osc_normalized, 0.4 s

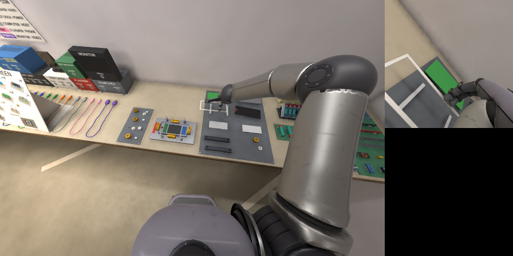R 597 -124 77, 1 0 -100, 99 -10 1, 52, tips 11 8 104, 20 71 105, 5 73 105, -8 34 49. Base. Head 2 58. Camera 120 2 598, 53 2 -85, 4 -100 0

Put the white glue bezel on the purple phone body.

[-0.206, 0.336, 0.036, 0.000, 0.000, 0.000, 0.08, 0.000, 0.000, 0.000, 0.000, 0.000, 0.000, 0.000, 0.000, 0.000, 0.000, 0.006, -0.005, 0.000, 0.000, 0.000, 0.000, 0.000]
